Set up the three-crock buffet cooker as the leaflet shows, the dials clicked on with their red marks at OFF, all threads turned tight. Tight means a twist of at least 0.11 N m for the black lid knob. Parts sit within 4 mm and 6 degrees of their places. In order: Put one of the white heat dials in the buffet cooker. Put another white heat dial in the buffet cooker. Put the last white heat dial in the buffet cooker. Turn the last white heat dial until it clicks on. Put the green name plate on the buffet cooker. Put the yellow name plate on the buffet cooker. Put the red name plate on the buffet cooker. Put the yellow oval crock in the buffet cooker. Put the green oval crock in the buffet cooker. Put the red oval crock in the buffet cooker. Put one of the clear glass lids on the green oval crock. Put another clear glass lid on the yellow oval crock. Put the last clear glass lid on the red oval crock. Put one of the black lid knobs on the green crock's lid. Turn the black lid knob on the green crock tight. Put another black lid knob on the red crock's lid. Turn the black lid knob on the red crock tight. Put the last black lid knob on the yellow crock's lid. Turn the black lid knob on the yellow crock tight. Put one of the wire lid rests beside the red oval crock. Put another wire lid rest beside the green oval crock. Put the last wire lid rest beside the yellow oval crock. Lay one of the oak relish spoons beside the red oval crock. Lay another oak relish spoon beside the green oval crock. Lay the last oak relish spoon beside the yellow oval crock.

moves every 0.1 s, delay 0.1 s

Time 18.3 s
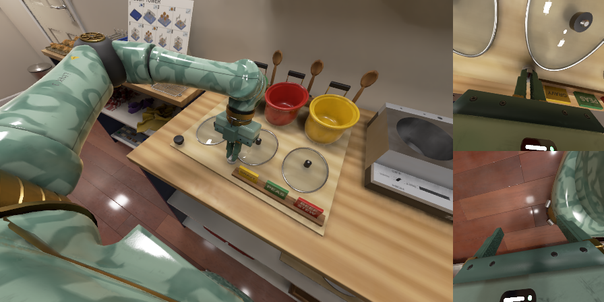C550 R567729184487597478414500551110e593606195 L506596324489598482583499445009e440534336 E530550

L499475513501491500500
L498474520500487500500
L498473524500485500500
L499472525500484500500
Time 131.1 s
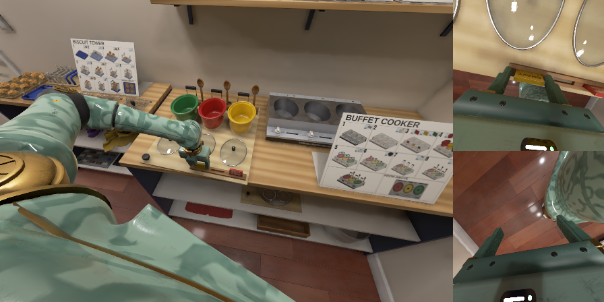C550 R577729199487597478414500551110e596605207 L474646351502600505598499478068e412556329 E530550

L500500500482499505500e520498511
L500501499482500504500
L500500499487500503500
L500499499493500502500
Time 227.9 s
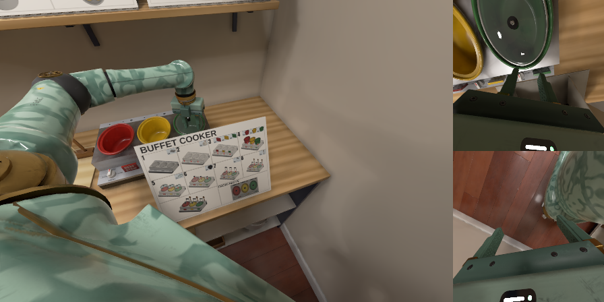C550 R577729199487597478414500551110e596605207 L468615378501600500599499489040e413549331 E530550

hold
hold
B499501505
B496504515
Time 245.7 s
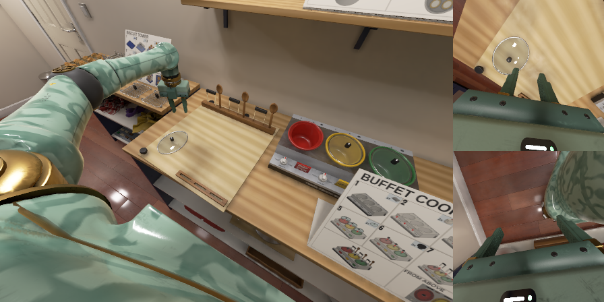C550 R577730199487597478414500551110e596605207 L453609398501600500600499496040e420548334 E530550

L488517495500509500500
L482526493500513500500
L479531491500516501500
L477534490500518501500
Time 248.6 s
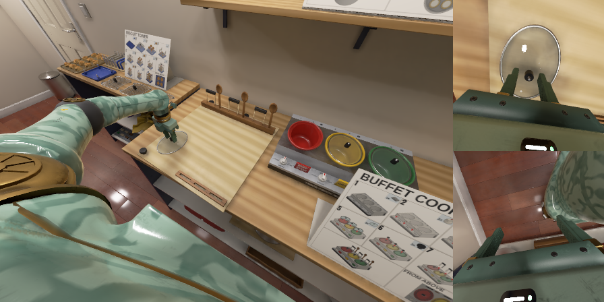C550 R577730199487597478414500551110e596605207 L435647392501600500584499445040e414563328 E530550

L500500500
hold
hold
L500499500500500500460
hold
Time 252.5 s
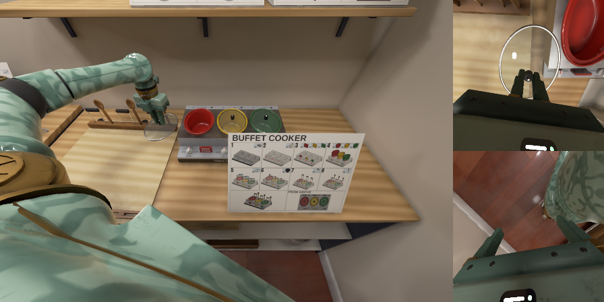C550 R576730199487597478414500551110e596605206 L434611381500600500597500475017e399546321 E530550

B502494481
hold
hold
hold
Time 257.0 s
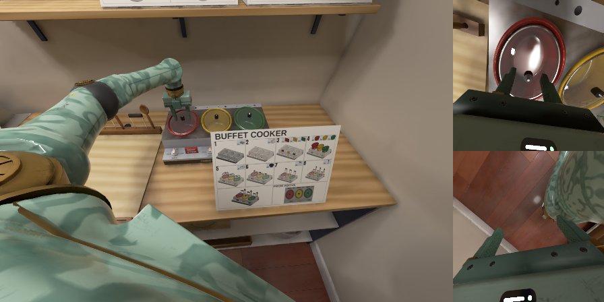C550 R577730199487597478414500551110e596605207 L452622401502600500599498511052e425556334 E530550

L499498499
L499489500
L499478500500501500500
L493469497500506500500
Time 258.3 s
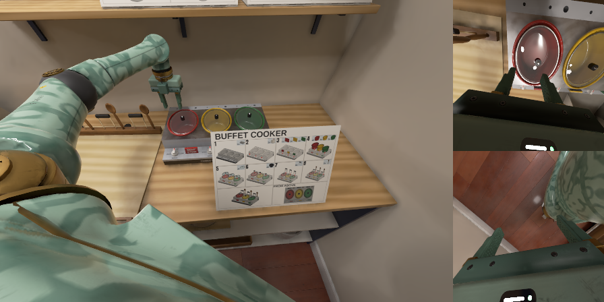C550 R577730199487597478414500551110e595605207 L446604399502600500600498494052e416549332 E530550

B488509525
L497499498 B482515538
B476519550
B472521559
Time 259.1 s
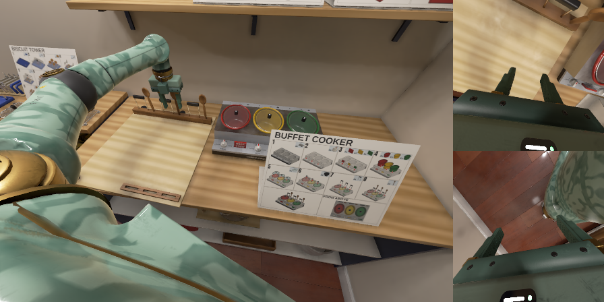C550 R577730199487597478414500551110e594605209 L446604399502600500600498494052e411549329 E530550

B465526572
B468524566
B472521559
B477518549
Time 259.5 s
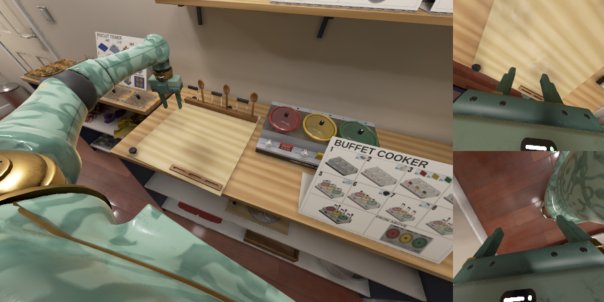C550 R577729199487597478414500551110e595605209 L446604399502600500600498494052e413549330 E530550

B482514537
B488509524
B495504512
hold
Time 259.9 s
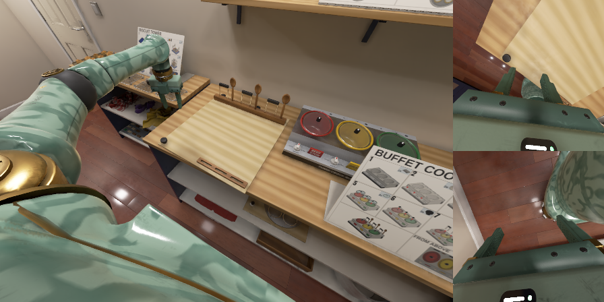C550 R577729200487597478414500551110e596605208 L446604399502600500600498494052e417549332 E530550

hold
hold
hold
hold
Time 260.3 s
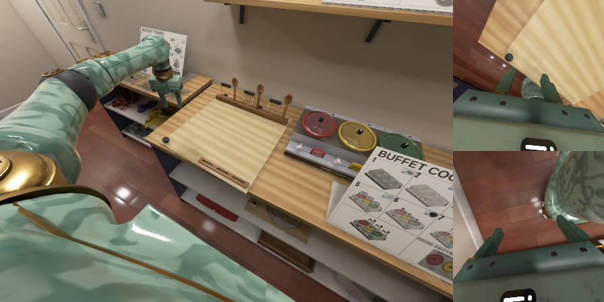C550 R577730199487597478414500551110e596605207 L446604399502600500600498494052e416549332 E530550

hold
L496508498500503500500
L490517496500507500500
L485526495500511500500
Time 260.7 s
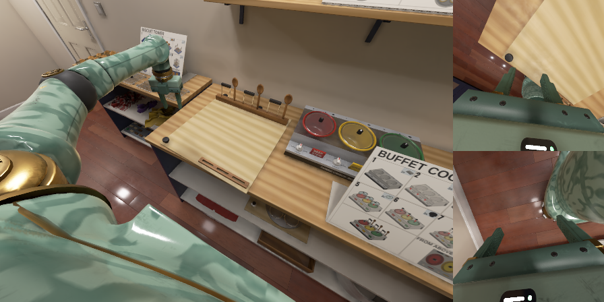C550 R577730199487597478414500551110e595605207 L445607398501600500600498491052e415550331 E530550

L483533494500514501500
L481536493500515501500
L480536492500515500500
L480536492500516500500
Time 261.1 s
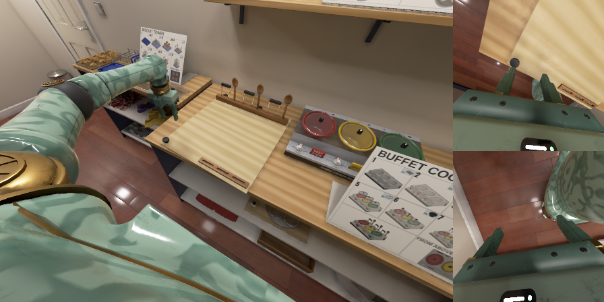C550 R577730199487597478414500551110e595605207 L437621396501600500596499470052e411555328 E530550

L481536493500516500500
L483532494500514501500
L487525495501511501500
L490517496501507500500
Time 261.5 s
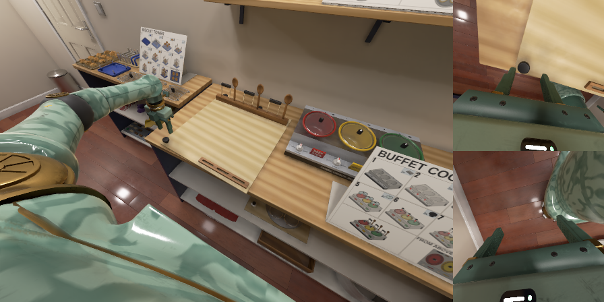C550 R577729199487597478414500551110e596605207 L430636393500600499587500450052e410561326 E530550

L494511497500504500500
L497505499500502500500
L499501500
hold
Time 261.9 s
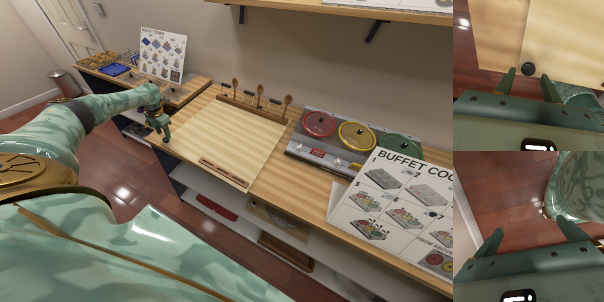C550 R577730199487597478414500551110e596605207 L428640392500600500584500445052e410562326 E530550

hold
hold
hold
L500506499
L500512499500500499500
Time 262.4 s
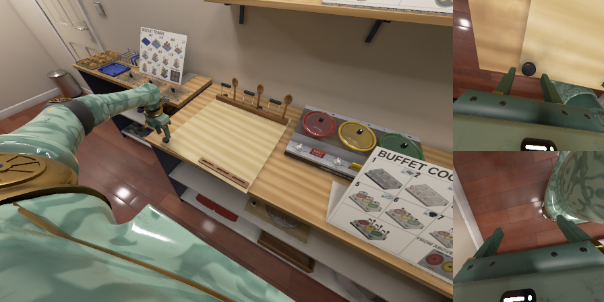C550 R577730200487597478414500551110e596605207 L427641392500600500584500446052e410562326 E530550

L501517499
L500519500500500499500
L500515500
L500510500
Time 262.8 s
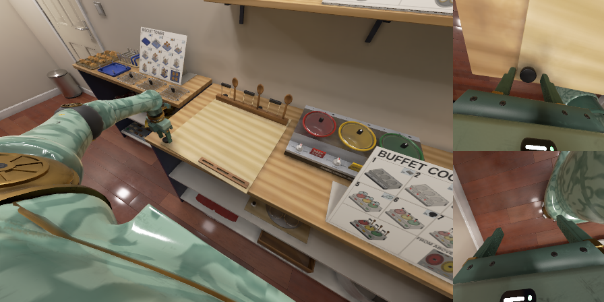C550 R577730199487597478414500551110e596605207 L428648392502600500584498446052e414566326 E530550

hold
hold
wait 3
L499500500
hold
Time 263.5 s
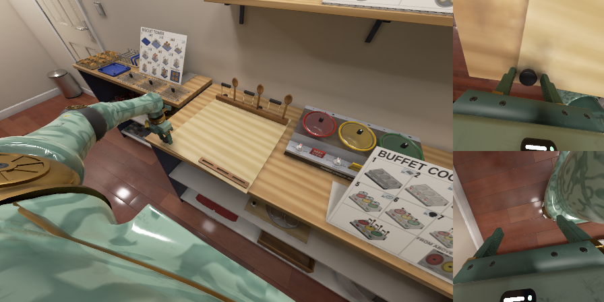C550 R577730199487597478414500551110e596605207 L428650392502600500584499446052e415567327 E530550

hold
L500499499
hold
L500499500500500500460
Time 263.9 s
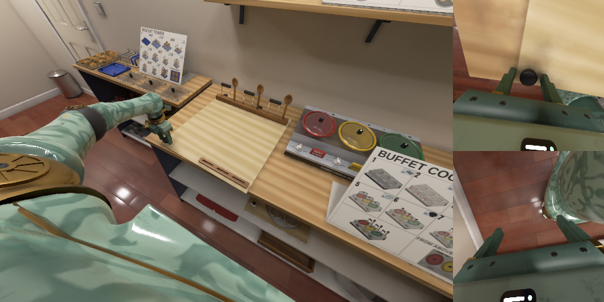C550 R577730199487597478414500551110e596605207 L427650392502600500584499446052e414567326 E530550

L500500500500500500460
L500500500500500500467
hold
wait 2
L503489500500498500500
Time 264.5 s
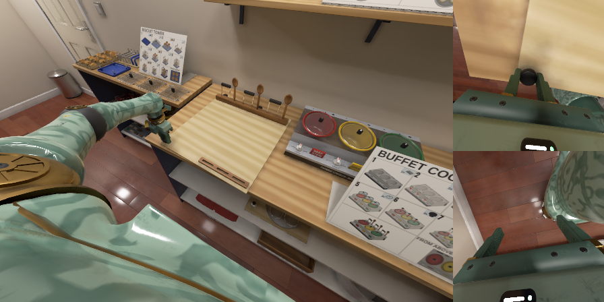C550 R577730200487597478414500551110e596605207 L427650392502600500584499446031e415567327 E530550

L507477502500494500500
L512469504500489500500
L518467505500484500500
L522464505500482500500
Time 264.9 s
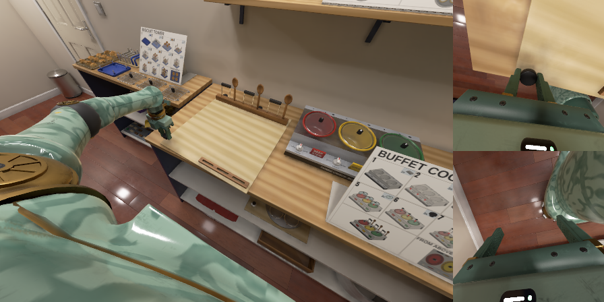C550 R577730200487597478414500551110e596605207 L431640393501600500590499456031e412562327 E530550

L523463506500481500500e503483507
L522463506500481500500
L523462506500481500500
L523463505499481500500
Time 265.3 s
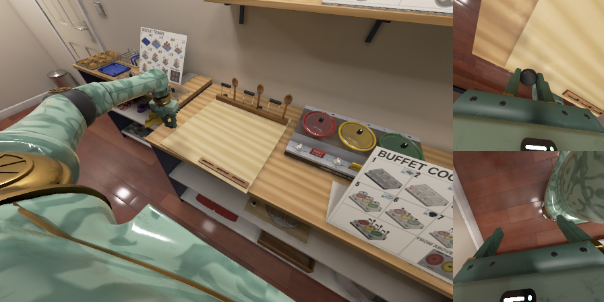C550 R577730199487597478414500551110e596605207 L441624396501600501599499483031e414555330 E530550

L521466505499482501500
L517472505500485500500
L513478504500489500500
L507488501500494500500
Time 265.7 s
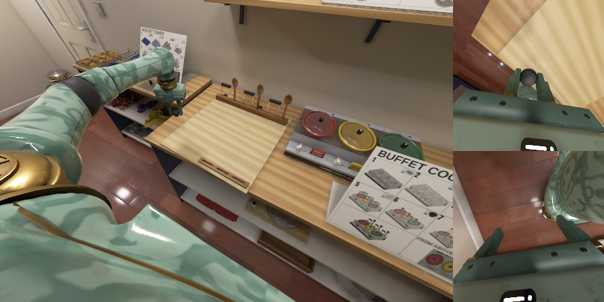C550 R577730199487597478414500551110e595605207 L449610398501600500600499507031e418551333 E530550

L502496500
hold
hold
hold
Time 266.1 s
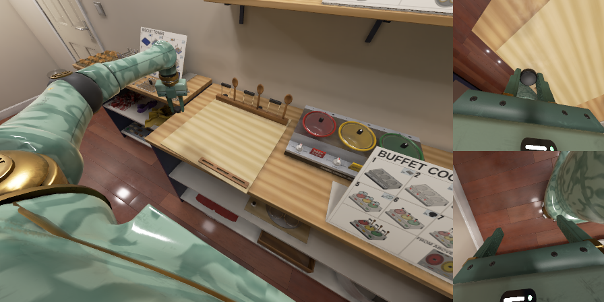C550 R577730199487597478414500551110e596605207 L450608398500600500599500511031e418550333 E530550

B502498496
B505495488
B509491479
B513488471
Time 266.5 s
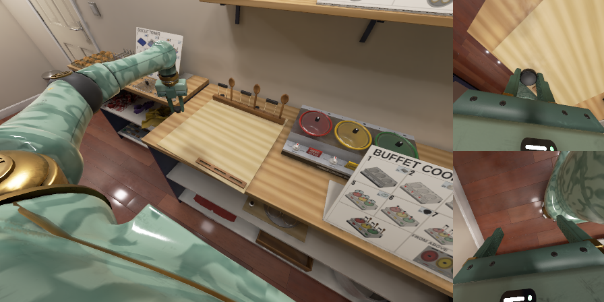C550 R577729200487597478414500551110e596605207 L451608398501600500599499510031e419550333 E530550

L502499500 B516484463
B519480455
B522477448
B524475443
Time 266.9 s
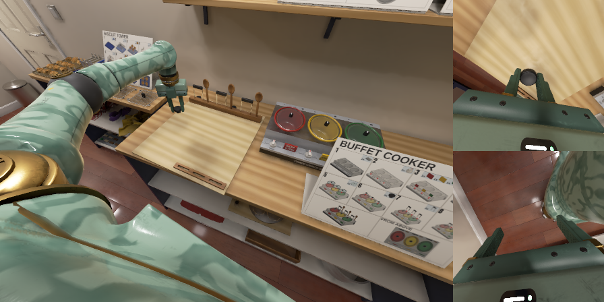C550 R577729200487597478414500551110e596605207 L451608398501600500599499510031e419550333 E530550

B526473437
B528471433
B529469431
B531468428
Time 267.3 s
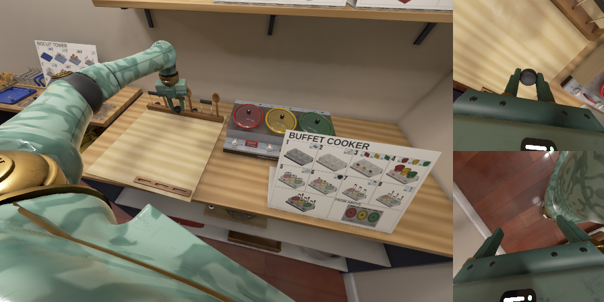C550 R577729199487597478414500551110e596605207 L451608398501600500599499510031e419550333 E530550

B531468428
B530468429
B529468429
B528470432
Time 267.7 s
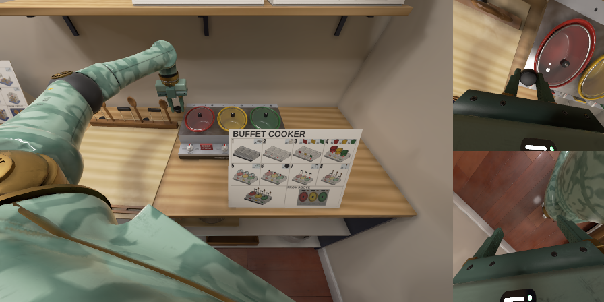C550 R577729199487597478414500551110e595605207 L450608398500600500599500510031e418550333 E530550

B528471435
B526474440
B523476445
B520479452
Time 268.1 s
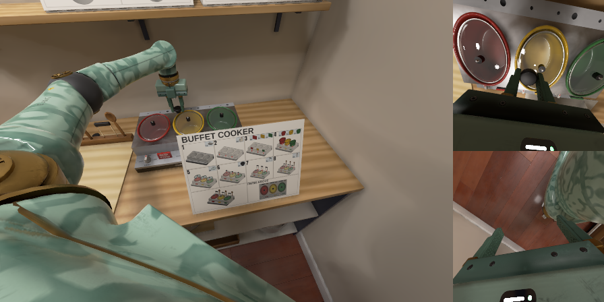C550 R577729199487597478414500551110e595605207 L450608398500600500599500510031e418550333 E530550

B517483461
B514486468
B510490476
B507493484
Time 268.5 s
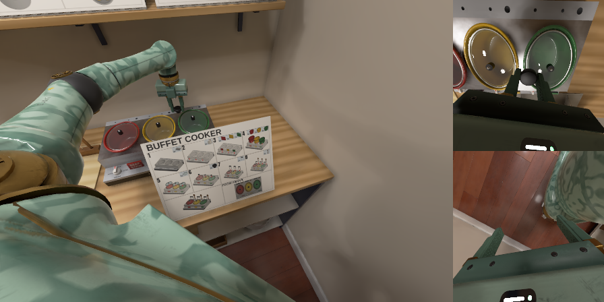C550 R576730199487597478414500551110e595605207 L450608398500600500599500510031e418550333 E530550

hold
hold
hold
hold
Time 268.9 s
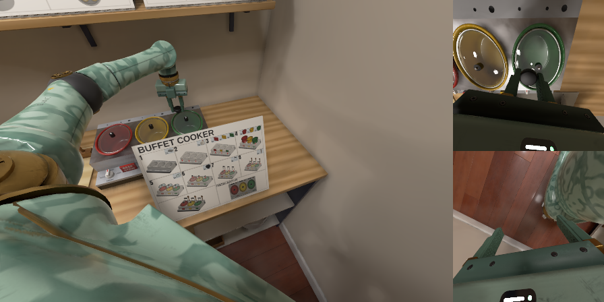C550 R577729200487597478414500551110e596605207 L451608398500600500599500510031e419550333 E530550

hold
L503500500500497500500
L506501501500494500500
L509503502500491500500
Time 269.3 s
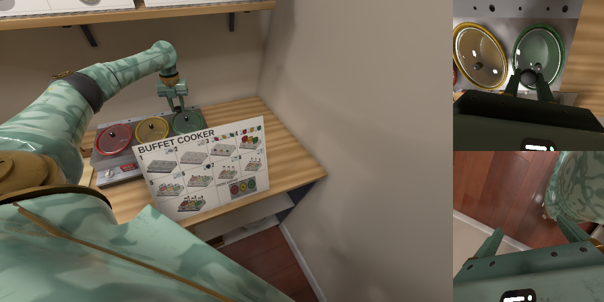C550 R577730200487597478414500551110e596605207 L452608398500600500599500515031e419550334 E530550

L512503503500489500500
L511503503500489501500
L509502502501491501500
L506502501501494500500
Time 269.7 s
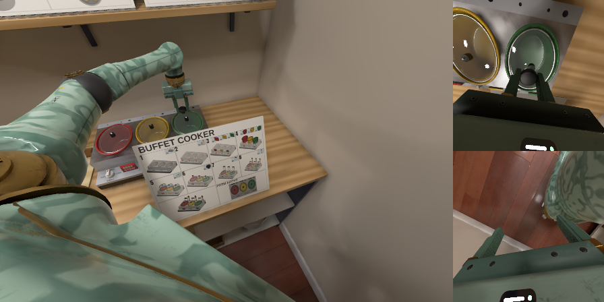C550 R577730199487597478414500551110e595605207 L456610400499600500595501530031e424551335 E530550

L504501500500496499500
hold
hold
hold
hold
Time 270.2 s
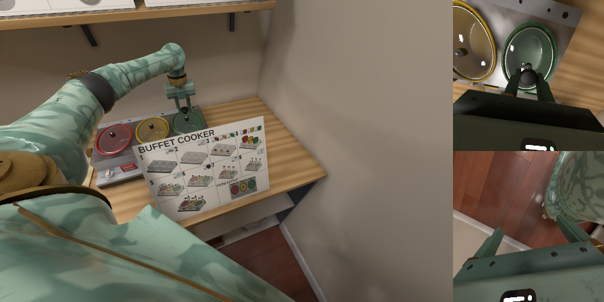C550 R577730199487597478414500551110e596605207 L457610400500600500594500533031e424551335 E530550

hold
hold
hold
L501500500
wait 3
L500506499
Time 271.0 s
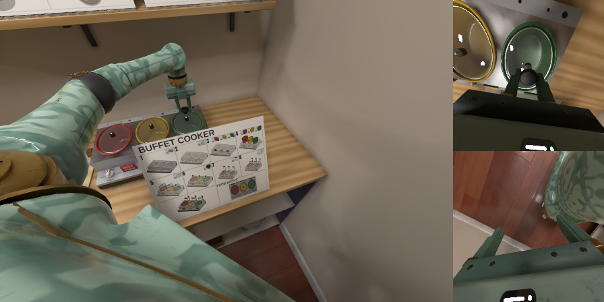C550 R577730199487597478414500551110e595605207 L457610400500600500594500533031e425551335 E530550

L500512499500499499500
L500512499
L500509500
L500507500
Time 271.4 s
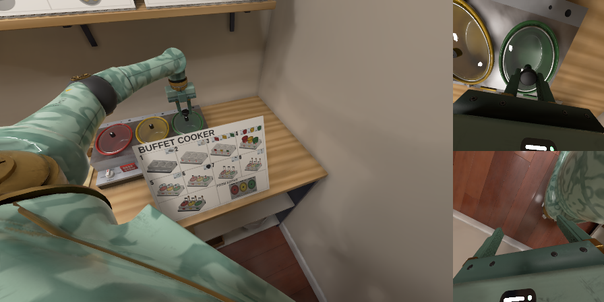C550 R577730199487597478414500551110e596605207 L458615400501600500594499534031e425553335 E530550

L500506500
L500505500
L500503500
L500503500500500500500
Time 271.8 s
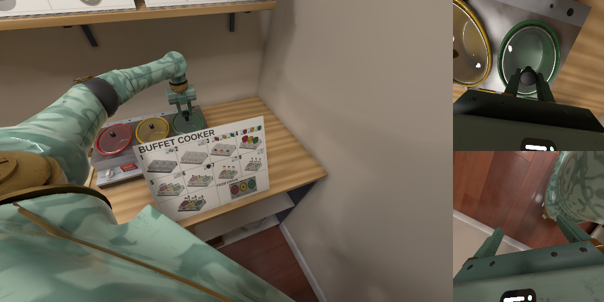C550 R577730200487597478414500551110e596605208 L458616400502600500594499534031e425554335 E530550

hold
hold
L500503500500522500500
L500504500500544500500
L500504500500553500500
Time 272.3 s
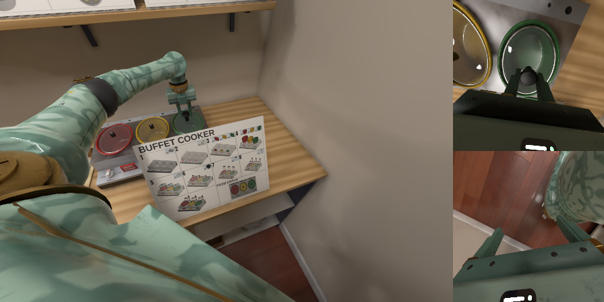C550 R577730200487597478414500551110e595605208 L458616400502600500599498513031e425555335 E530550

L500505500500554500500
L500505500500555500500
L500505500500554500500
L500505500500554500500
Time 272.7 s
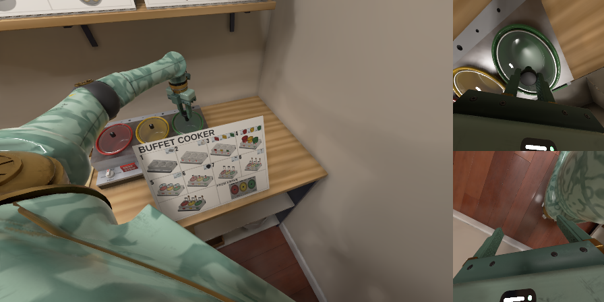C550 R577730200487597478414500551110e595605208 L457616400502600500579499438031e425556335 E530550

L500505500500554500500
L500505499500554501500e500502500
L500505499500554501500
L501505499500554500500
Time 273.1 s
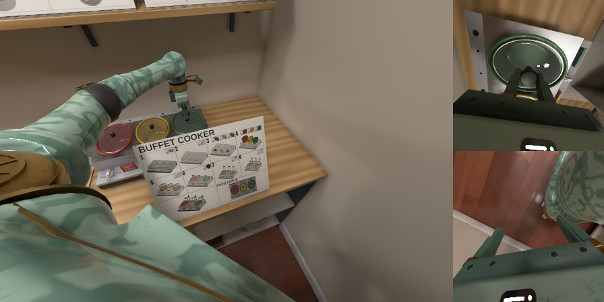C550 R577730200487597478414500551110e596605208 L457616400502600500511500401031e425557335 E530550

L501505499500554500500
L501505499500555500500
L500504499500554500500
L500504499500555500500
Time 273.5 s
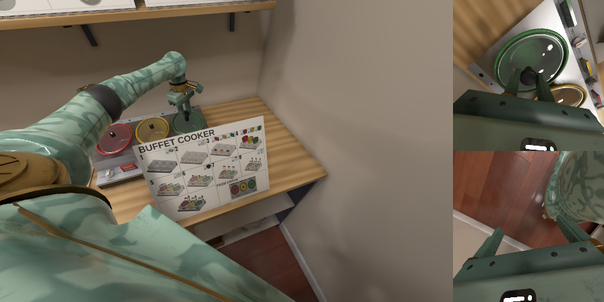C550 R577729200487597478414500551110e596605207 L458616400502600500436501423031e426558335 E530550

L501504499500555500500
L501504499500554500500
L501504499500554500500
L501504499500555500500
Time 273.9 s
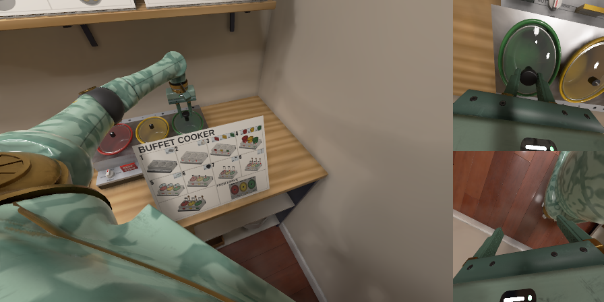C550 R577729200487597478414500551110e596605207 L457616400501600500400501492031e426560334 E530550

L500504499500554500500e499501499
L500504499500554500500
L500504499500550500500
L501504499500533500500
